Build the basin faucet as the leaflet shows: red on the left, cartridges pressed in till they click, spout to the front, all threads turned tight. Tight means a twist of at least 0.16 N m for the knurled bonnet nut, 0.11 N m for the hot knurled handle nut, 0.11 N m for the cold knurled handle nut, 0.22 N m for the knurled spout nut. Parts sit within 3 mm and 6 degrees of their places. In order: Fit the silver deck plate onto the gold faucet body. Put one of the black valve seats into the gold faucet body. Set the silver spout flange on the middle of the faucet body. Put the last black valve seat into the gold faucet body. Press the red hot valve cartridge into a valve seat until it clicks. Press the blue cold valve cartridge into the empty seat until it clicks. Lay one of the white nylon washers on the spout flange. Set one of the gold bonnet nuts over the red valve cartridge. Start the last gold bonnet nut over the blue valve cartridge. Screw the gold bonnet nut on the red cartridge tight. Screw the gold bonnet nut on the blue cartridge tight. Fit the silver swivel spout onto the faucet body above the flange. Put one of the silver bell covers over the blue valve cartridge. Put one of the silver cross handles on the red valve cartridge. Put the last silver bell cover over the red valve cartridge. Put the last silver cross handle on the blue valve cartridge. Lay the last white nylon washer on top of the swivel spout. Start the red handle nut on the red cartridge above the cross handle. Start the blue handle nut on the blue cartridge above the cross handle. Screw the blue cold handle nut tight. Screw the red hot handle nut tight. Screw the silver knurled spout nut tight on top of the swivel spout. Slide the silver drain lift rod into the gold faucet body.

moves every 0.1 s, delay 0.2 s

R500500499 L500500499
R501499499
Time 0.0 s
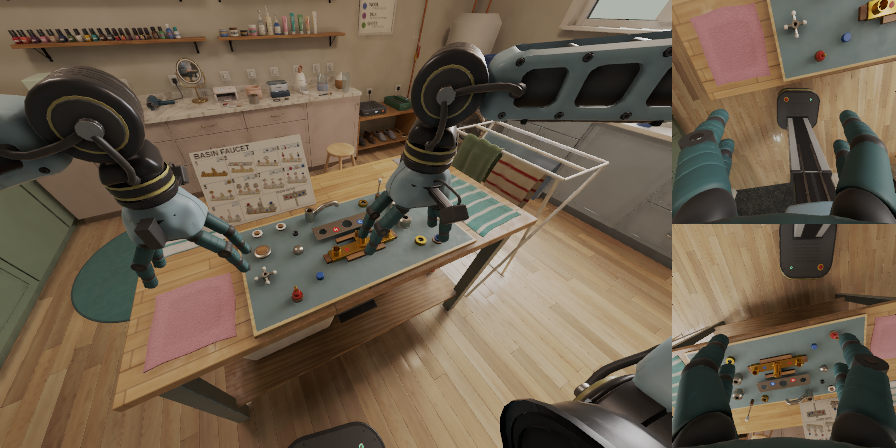C544 R525570320500600500402500479112t519434631i519566631m481566631r481434631e593510284 L443573307500600500598500521112t519566631i519434631m481434631r481566631e384531260 E488544

R505497502
R513494506502501501500e508502493
R523490510503502502500e515505487
R534487513503503504500e521508481 L501499498
R543485515503502505500e526513477
R551485516504502507500e530519474
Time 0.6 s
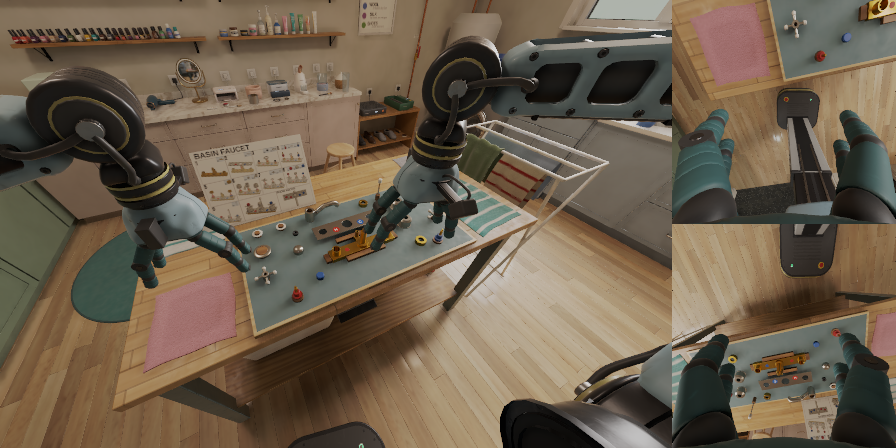C544 R529568322499600501402499480112t519434631i519566631m481566631r481434631e596511282 L443573307500600500598500521112t519566631i519434631m481434631r481566631e384531260 E488544

R556488514504500508500e533526472
R558493511503498510500e534534473
R556500507502494512500e532543477
R549509505501490514500e529552483
R538517503500484515500e523557492
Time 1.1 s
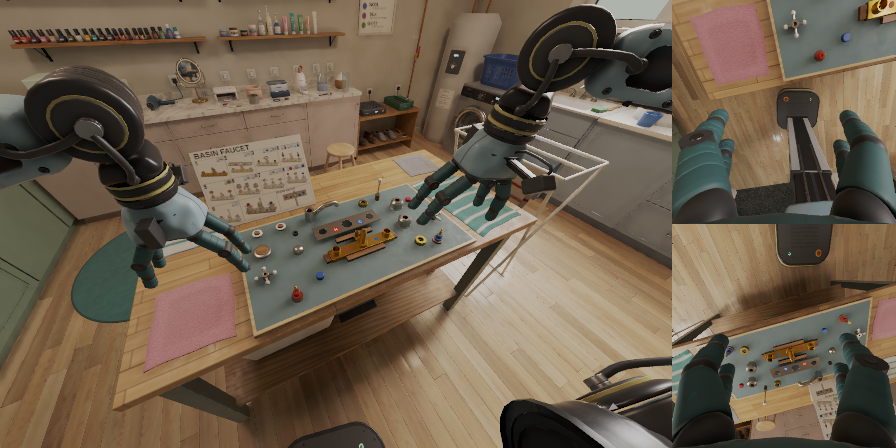C544 R552563329484599506403486480112t519434631i519566631m481566631r481434631e613525269 L443573307500600500598500521112t519566631i519434631m481434631r481566631e384531260 E488544

R522525503500478516500e515559503
R503530504501471516500e507560516
R485531505502465515500e497557528 Le501500501
R468529505504459512500e488552540
R452525508506456509500e476545553
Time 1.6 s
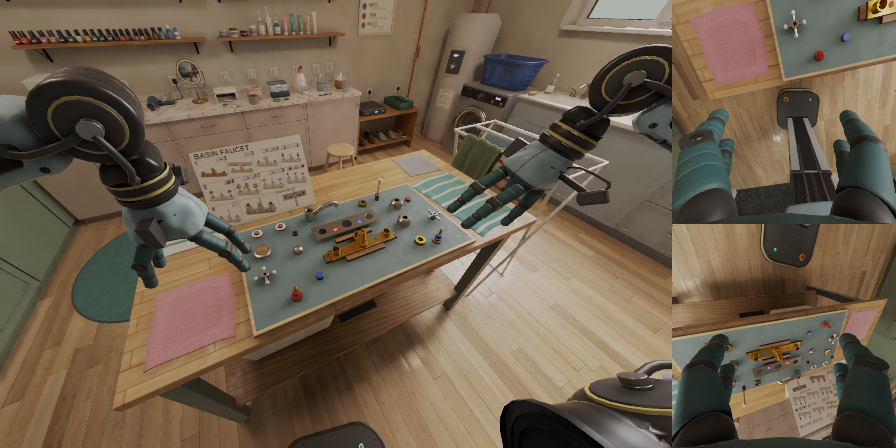C544 R563571332459591499420463453112t519434631i519566631m481566631r481434631e618551271 L443573307500600500598500521112t519566631i519434631m481434631r481566631e383531261 E488544

R437523515508456507500e465535562
R426522523510459503500e454521567
R420521527512463498500e446507566
R419519526514466493500e441493561
R424515522515469489500e440482552
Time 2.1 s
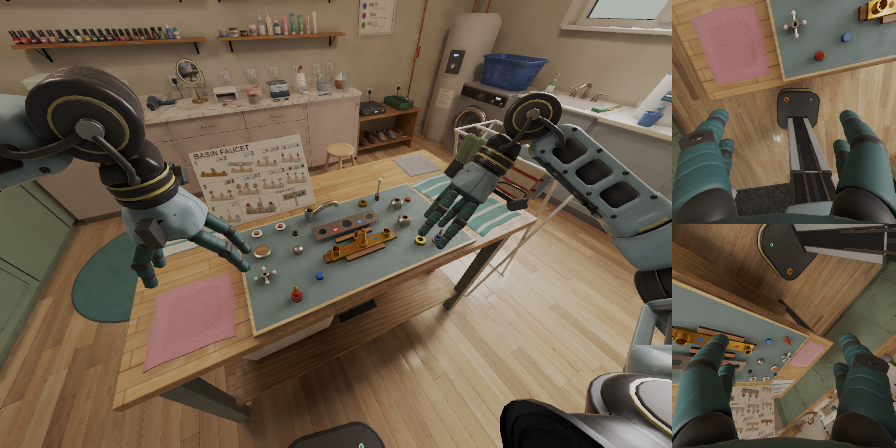C544 R540583338456587479468463413112t519434631i519566631m481566631r481434631e603565296 L443573307500600500598500521112t519566631i519434631m481434631r481566631e384531260 E488544

R434510518517473486500e443472542
R446506516518476485500e448469532
R458503514518479484500e454469522
R468500513517483485500e459471516
R477499512514487487500e467475510
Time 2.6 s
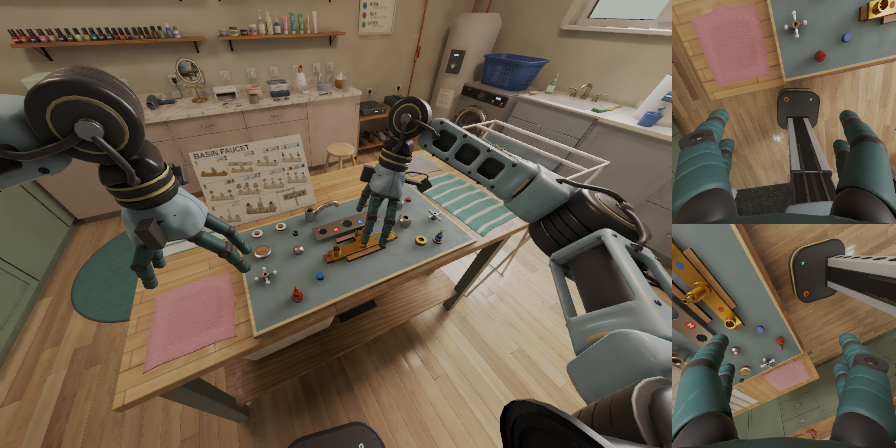C544 R514588347479596482503482402112t519434631i519566631m481566631r481434631e584557311 L444573306500600500598500521112t519566631i519434631m481434631r481566631e384531260 E488544

R485498509511491490500e475480506
R492498506507495494500
hold
R499499500
R500499499501500500500
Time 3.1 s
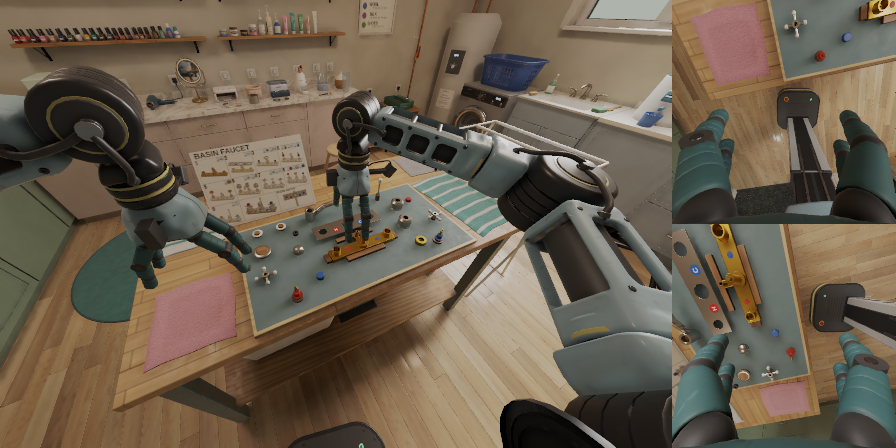C544 R504588352500600498521498402112t519434631i519566631m481566631r481434631e571547316 L444573306500600500598500521112t519566631i519434631m481434631r481566631e384531260 E488544

hold
hold
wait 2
R501499498
R501499497
hold
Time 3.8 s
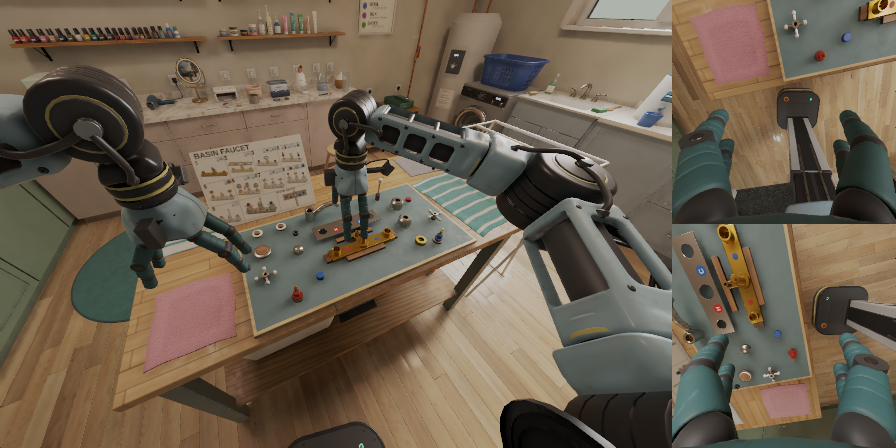C544 R504588353500600500521500402112t519434631i519566631m481566631r481434631e570546316 L443573306500600500598500521112t519566631i519434631m481434631r481566631e384531260 E488544

hold
hold
hold
B503496502
B507488505
B513479508
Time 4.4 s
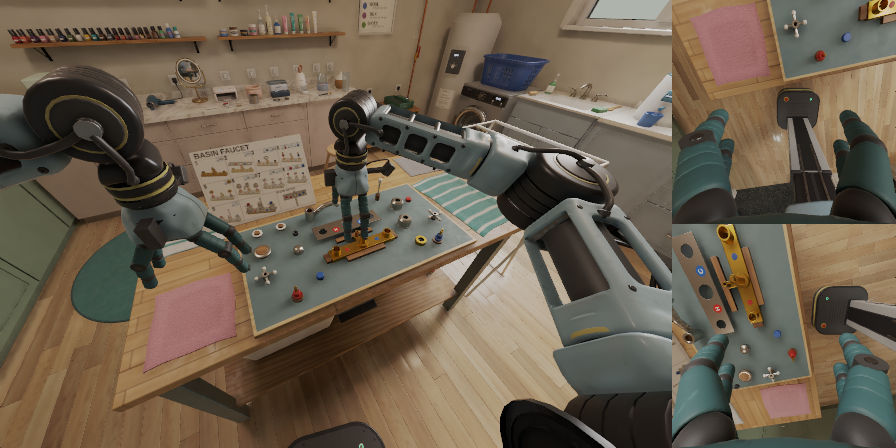C544 R504588352500600500521500402112t519434631i519566631m481566631r481434631e571546317 L444573307500600500598500521112t519566631i519434631m481434631r481566631e385531261 E488544

B518471511
B522464513
B526458516
B530453518
B533449520
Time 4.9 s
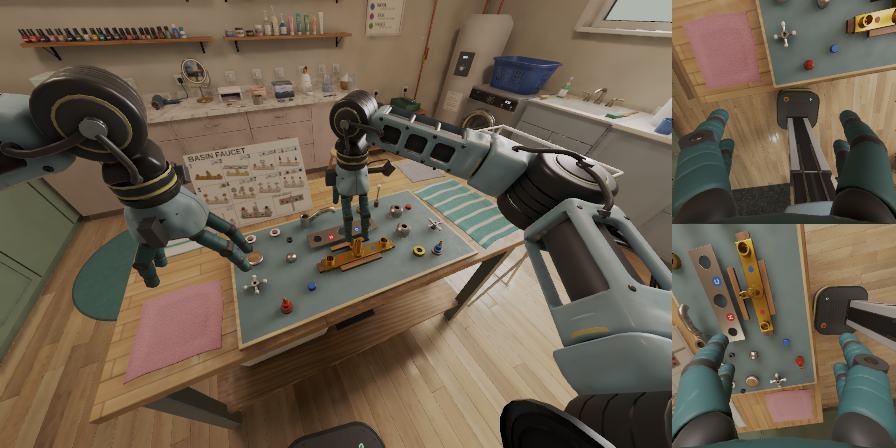C544 R504588353500600500521500402112t519434631i519566631m481566631r481434631e570546316 L444573307500600500598500521112t519566631i519434631m481434631r481566631e385531261 E488544

B535446521
R502500500 B536444522
B536443522
B536444522
B534446521
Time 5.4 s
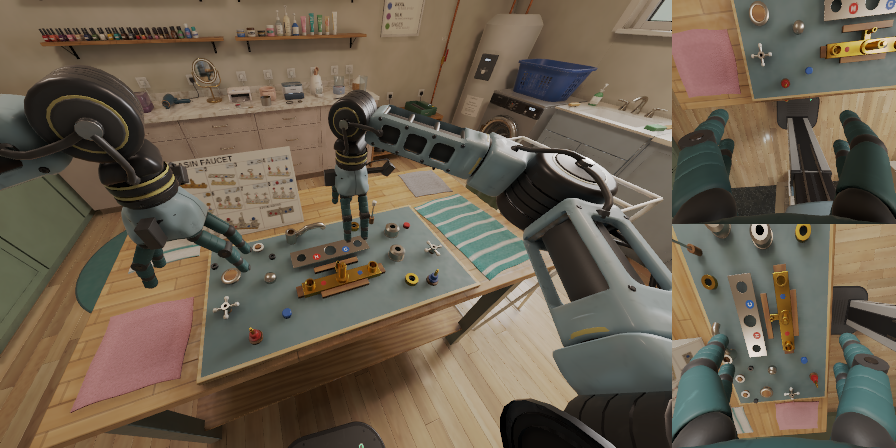C544 R504588352500600500521500402112t519434631i519566631m481566631r481434631e568546313 L443573307500600500598500521112t519566631i519434631m481434631r481566631e382531259 E488544

B532450520
B529454518
B525460515
B521467513
B516474510
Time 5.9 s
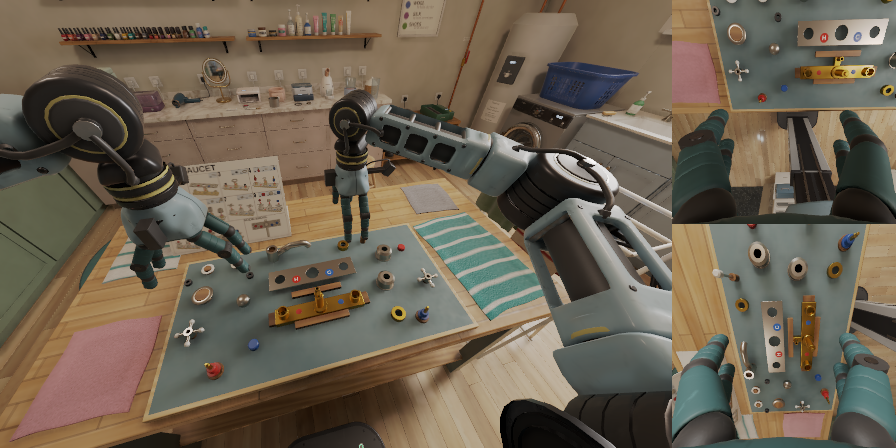C544 R504588352500600500521500402112t519434631i519566631m481566631r481434631e570546315 L443573306500600500598500521112t519566631i519434631m481434631r481566631e383531259 E488544

B511482507
B506490504
hold
hold
hold
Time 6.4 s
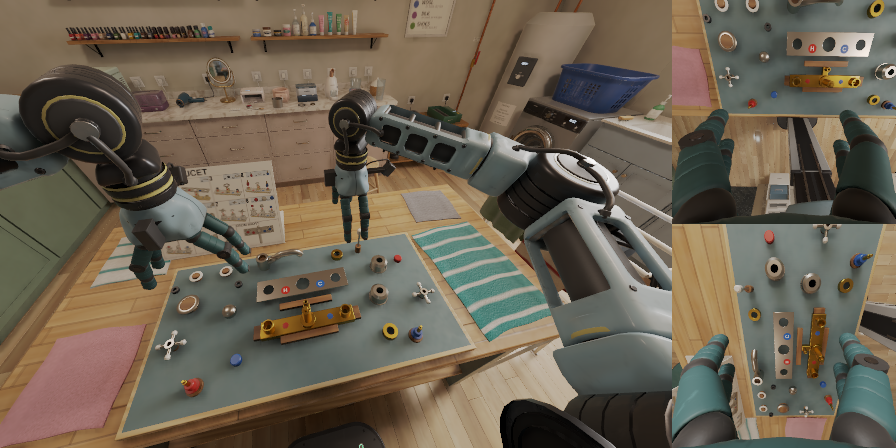C544 R504588352500600500521500402112t519434631i519566631m481566631r481434631e570546315 L443573306500600500598500521112t519566631i519434631m481434631r481566631e383531259 E488544

hold
hold
hold
hold
hold
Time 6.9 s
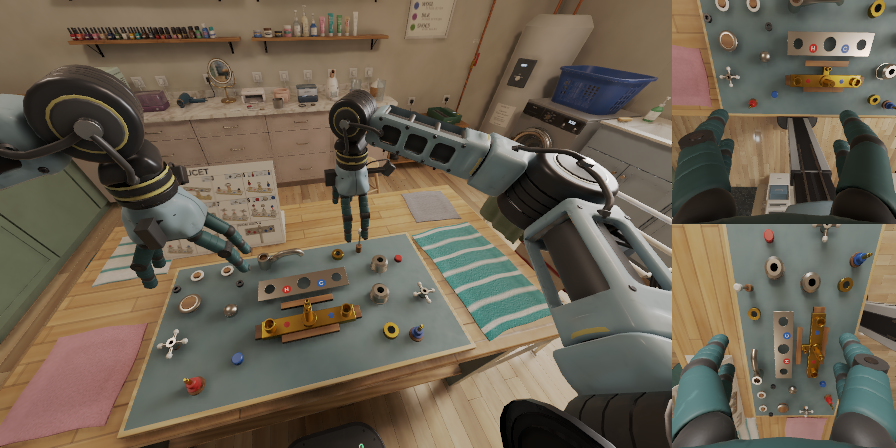C544 R504588352500600500521500402112t519434631i519566631m481566631r481434631e570546316 L443573306500600500598500521112t519566631i519434631m481434631r481566631e384531260 E488544

hold
hold
hold
hold
R501504499e499505500 L501504499e501505501
R501511498e499512500 L501511498e501512501
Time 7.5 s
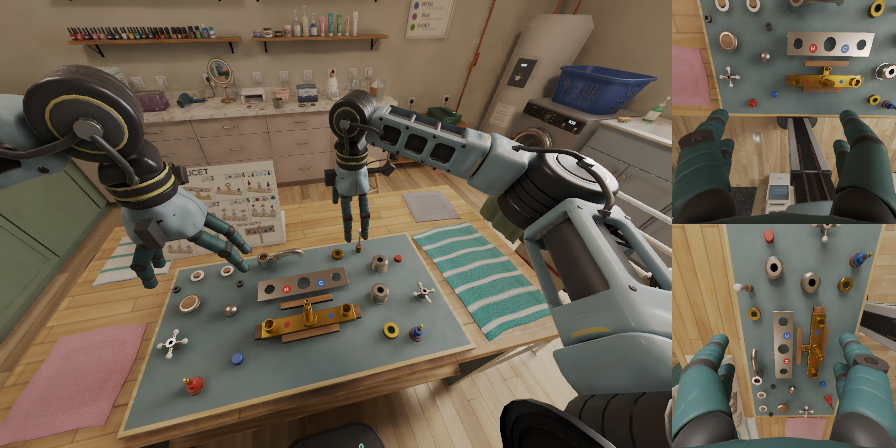C544 R504588352500600500521500402112t519434631i519566631m481566631r481434631e570546316 L443573306500600500598500521112t519566631i519434631m481434631r481566631e384531260 E488544

R500520498e499521500 L500520498e500521501
R500528499e499526501 L500528499e500526501
R500532499e499529501 L500532499e499529501
R500530499e499528501 L500530499e500528501
R501526499e499527500 L500526499e500526501
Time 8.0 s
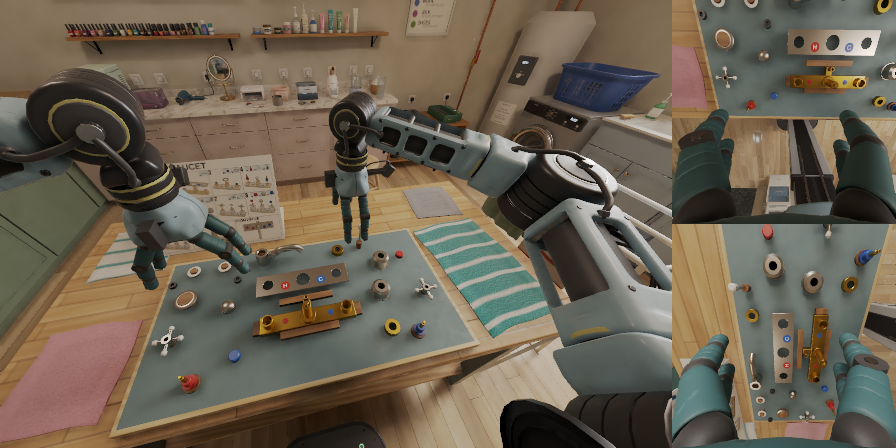C544 R504589352500600500521500402112t519434631i519566631m481566631r481434631e570545316 L443574306500600500598500521112t519566631i519434631m481434631r481566631e384530260 E488544

R501524499e499525500 L501524499e501525501
R501525499e499526500 L501525499e501526501
R501525499e498527500 L501525499e501527501
R500521499e498526500 L500521499e501526501
R500514499e498519500 L500514499e501519501
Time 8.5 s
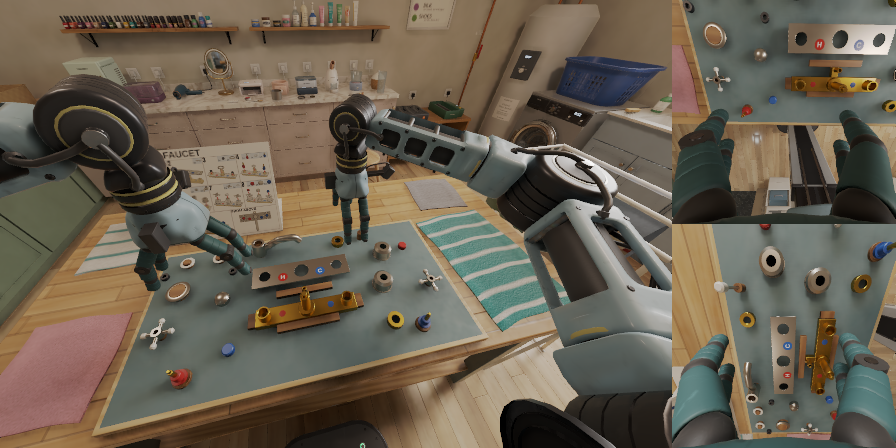C544 R504590352500600500521500402112t519434631i519566631m481566631r481434631e571547316 L444574307500600500598500521112t519566631i519434631m481434631r481566631e384532260 E488544

hold
hold
hold
hold
hold
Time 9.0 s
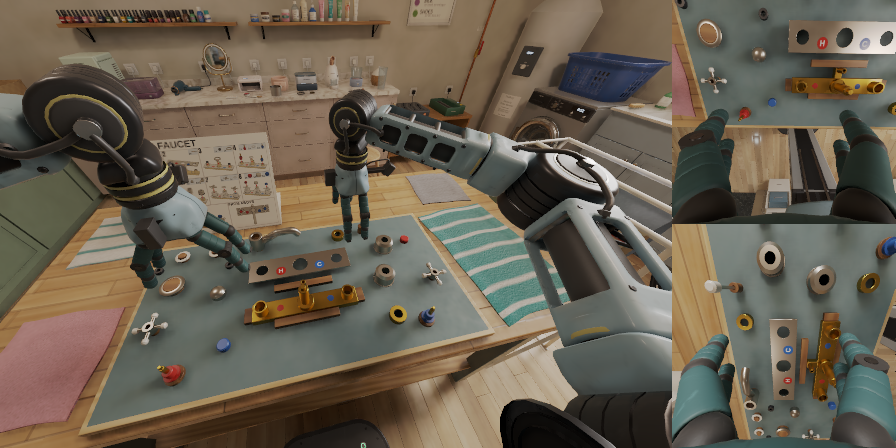C544 R504588352500600500521500402112t519434631i519566631m481566631r481434631e570546316 L443573306500600500598500521112t519566631i519434631m481434631r481566631e384531260 E488544

E503502
E517511
E538523
E549530
E542525
hold
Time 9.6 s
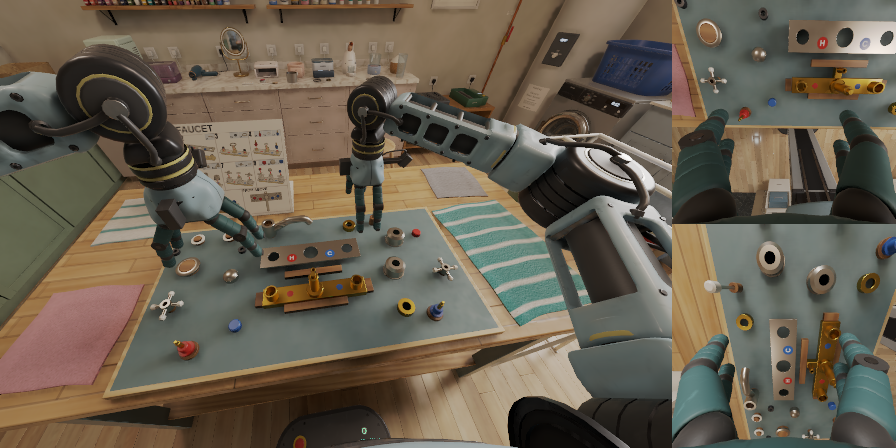C548 R519587351500600500509500400112t519434631i519566631m481566631r481434631e580545307 L453572313500600500600500509112t519566631i519434631m481434631r481566631e388530275 E495548

hold
hold
hold
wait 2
R495504499t500502500i500498500m500498500r500502500 L494504503500501500500t500498500i500502500m500502500r500497500
R488509499t500512500i500488500m500488500r500512500 L487508508500502500500t500488500i500512500m500512500r500488500
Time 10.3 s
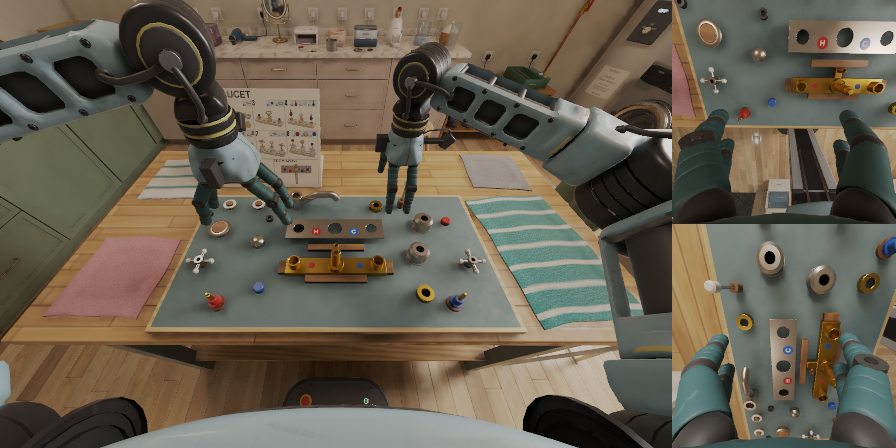C551 R529586350500600500500500400112t519434631i519566631m481566631r481434631e586544300 L460571317500600500600500500112t519566631i519434631m481434631r481566631e392529285 E500551

R478517499 L476516516500504500500t500488500r500488500
R470524499t500511500i500489500m500489500r500511500 L467522523500506500500t500489500i500511500m500511500r500489500
R462531499t500511499i500490499m500490499r500510499 L459528528500509500500t500489500i500511500m500511500r500489500
R456536499t500502500i500498500m500498500r500502500 L454531532501512500500t500489500i500511500m500511500r500489500
R454537499t500506501i500491501m500491501r500509501 L451532534501514500500t500489500i500511500m500511500r500489500
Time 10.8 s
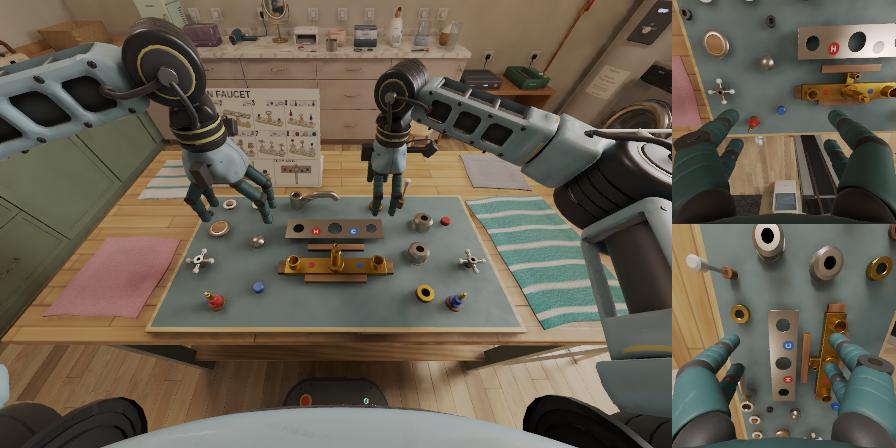C551 R519594350501600499500499400088t519448631i519553631m481553631r481447631e579547304 L450578325500600499600500493088t519552631i519447631m481447631r481553631e387535282 E500551

R454538499t500501500i500499500m500499500r500501500 L451533534501515501500t500489500i500511500m500511500r500489500
R458534499t500507500i500491500m500491500r500509500 L451533534501516501500t500489500i500511500m500511500r500489500
R464530499t500502499i500498499m500498499r500502499 L451534534501517501500t500489500i500511500m500511500r500489500
R474524498t500503500i500494500m500494500r500506500 L451533535501517501500t500488500i500511500m500511500r500489500e499511501
R484518499t500499500i500501500m500501500r500499500 L451533535501516501500t500495500i500512500m500512500r500488500e502509504
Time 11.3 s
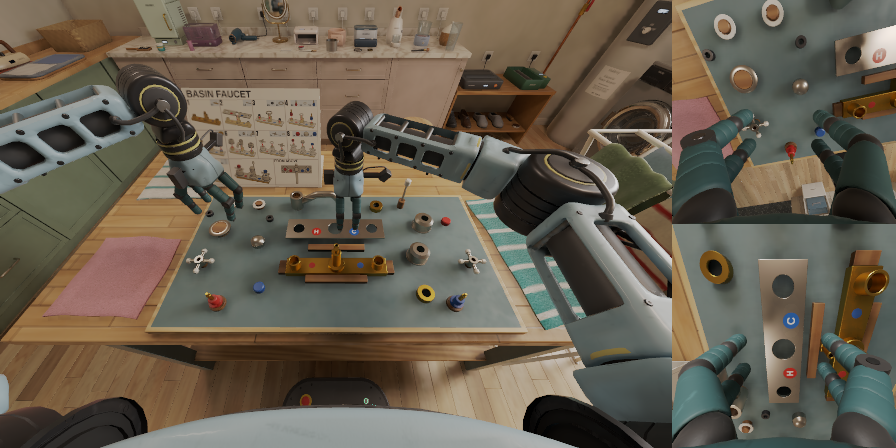C551 R502608350501600499500499400075t519454631i519546632m481546632r481454632e567553307 L431591339501600499597499474059t519536631i519461632m481461632r481538631e384542279 E500551

R493512499 L451533535502515501500t500494500i500505500m500505500r500495500
R498507499 L452533534502514501500i500506500m500506500r500494500
L455530532502512501500t500495499i500504499m500504499r500496499
L459527529501510501500t500492498i500511497m500511497r500489497
L469522522501507501500t500499500i500502500m500502500r500499500
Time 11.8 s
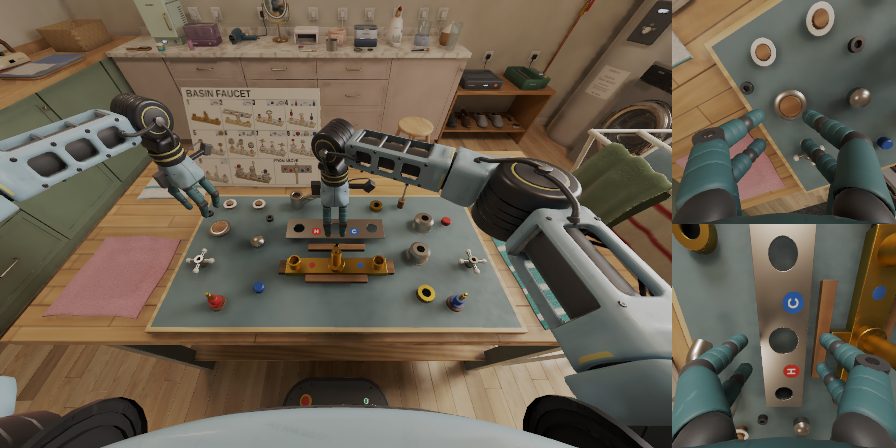C551 R496615350500600500500500400075t519454631i519545632m481545632r481455632e560556308 L408607355501600499587499451036t519525631i519473632m481473632r481526631e385547282 E500551

L479518515t500502500
L489512508502502501500
L496507503
L500503500i500499500m500499500
L501501499
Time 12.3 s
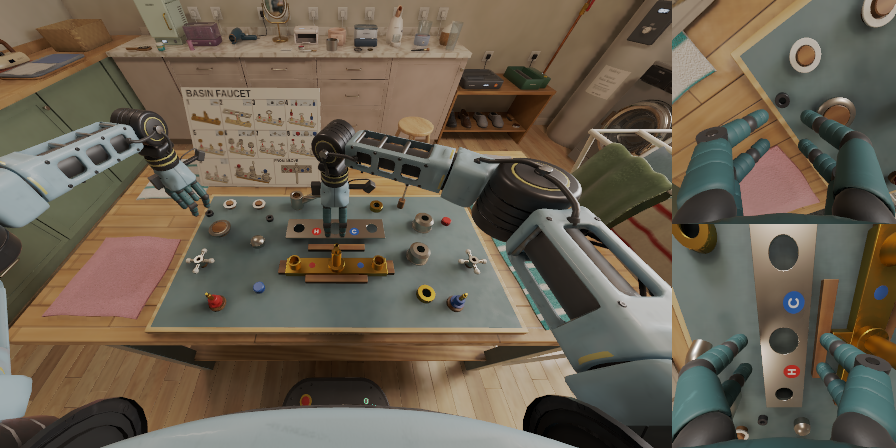C551 R496615350500600500500500400075t519454631i519545632m481545632r481455632e560556307 L398615362500600499584500446033t519525631i519476631m481476631r481525631e389551286 E500551

hold
R501500499
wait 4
R502499499 L502498498
hold
L502498498
hold
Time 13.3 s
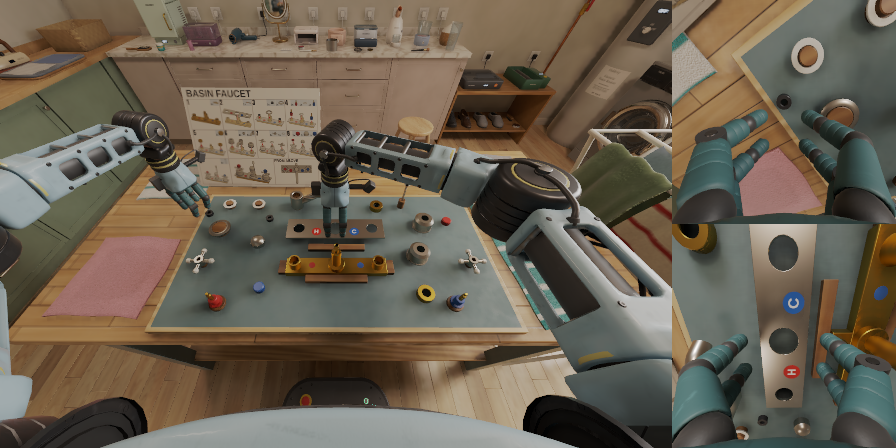C551 R496615350500600500500500400075t519454631i519545632m481545632r481455632e560556308 L399615362500600500584500446034t519525631i519475631m481475631r481525631e388551286 E500551

hold
R501506499
R502513500
R502518500
R502519501
R501516500
R501511499
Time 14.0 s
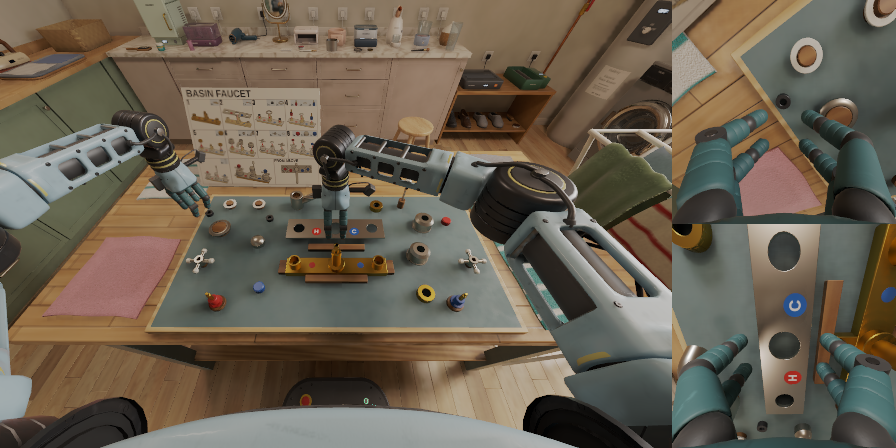C551 R497619350500600500500500400075t519454631i519546632m481546632r481455632e560558307 L399615362500600500584500446034t519525631i519475631m481475631r481525631e388551286 E500551

R501507500
R501504502
R501503502
R501503501
hold
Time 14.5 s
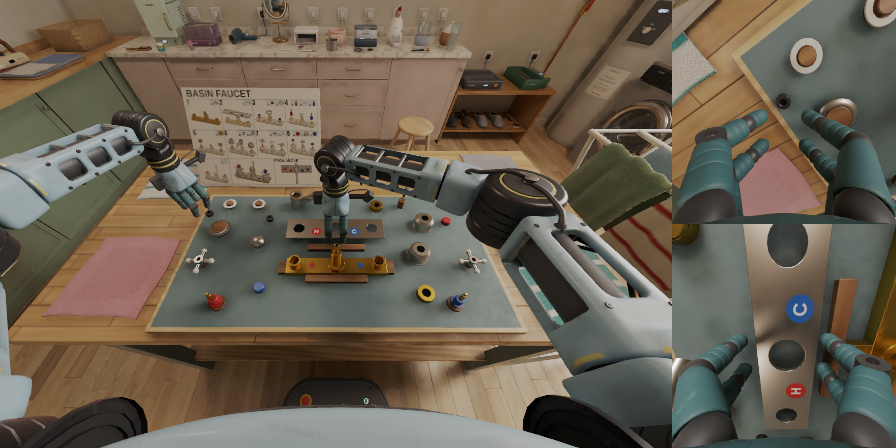C551 R497624351500600500500500400075t519454631i519546631m481546632r481455632e559561307 L399615362500600500584500446034t519525631i519475631m481475631r481525631e388551286 E500551

R501501499
hold
Rt500504500i500490500m500490500r500509500
hold
Rt500505500i500496500m500496500r500504500
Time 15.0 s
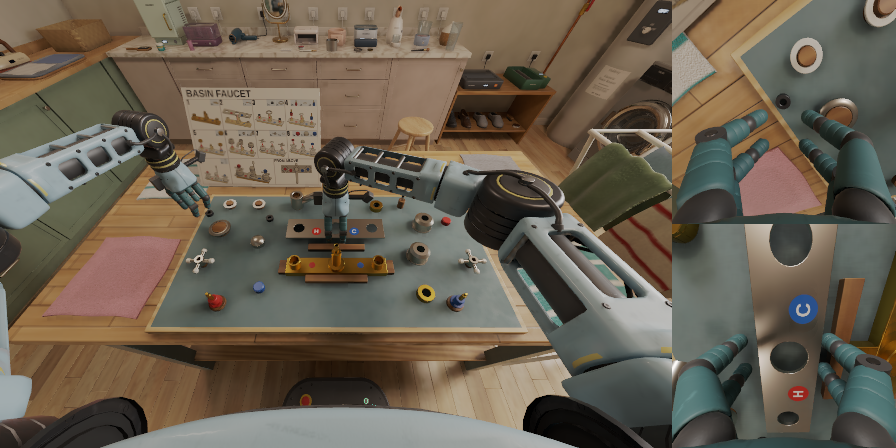C551 R497625351500600500500500400074t519455631i519545631m481545631r481455632e559561307 L399615362500600500584500446034t519525631i519475631m481475631r481525631e388551286 E500551

Rt500505500i500496500m500496500r500504500
Rt500505500i500501500m500501500r500499500
Rt500505499i500492499m500492499r500508499
Rt500518497i500471494m500471494r500529494
R501499498500501500500t500530492i500453483m500453483r500547483
Rt500530492i500453483m500453483
R501499499t500524495i500461488m500461488r500539488
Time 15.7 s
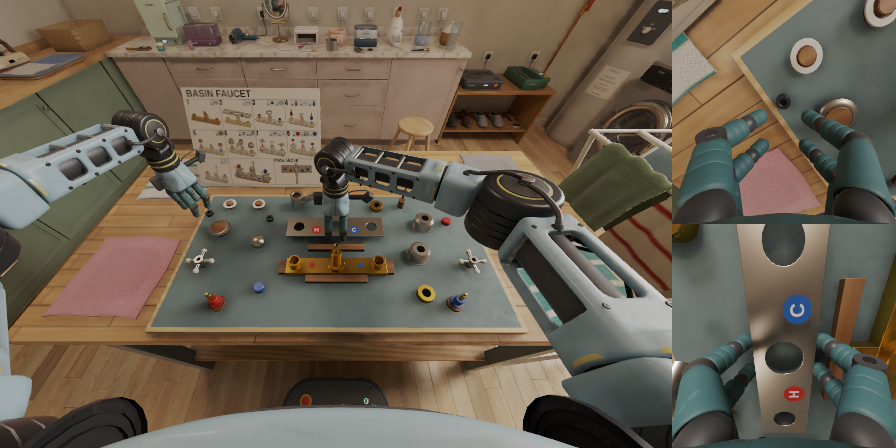C551 R497625351500600500500500400060t519462631i519538631m481538631r481462631e559561307 L399615362500600500584500446034t519525631i519475631m481475631r481525631e388551286 E500551

R501499499t500519497i500468492m500468492r500531492
Rt500514498i500474495m500474495r500525495
Rt500512499i500478496m500478496r500521496
Rt500510499i500481497m500481497r500518497
R501498499i500482498m500482498r500517498 L501500498
R501492498 L501509498
R501485495t500511499i500480497m500480497r500519497 L501518499
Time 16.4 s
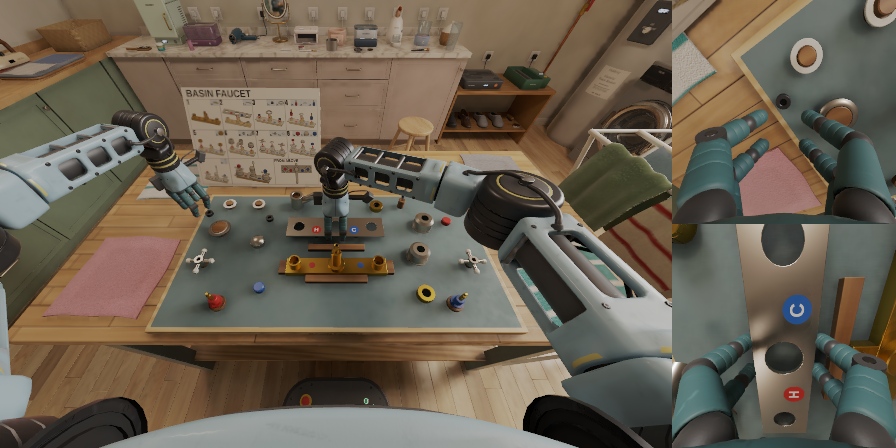C551 R497625351500600500500500400060t519462631i519538631m481538631r481462631e559561307 L399615362500600500584500446034t519525631i519475631m481475631r481525631e388551286 E500551

R501473489t500512499i500479497m500479497r500521497 L500526499
R502463482i500478497 L500527500
R502453475 L500522499
R502447469 L501514499t500495501i500506500m500506500r500493500
R502450462 Lt500489501i500512500m500512500r500487500
